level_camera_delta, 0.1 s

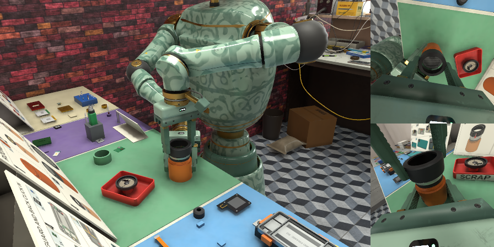R -28 447 687, -3 27 -96, -100 1 4, 63. L -28 379 686, 0 100 -1, -85 -1 -52, 63. Base. Camera 478, -1 42 91, 100 3 0

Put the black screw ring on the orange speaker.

R500500500500500500490 L500504501500500500490 B500500500
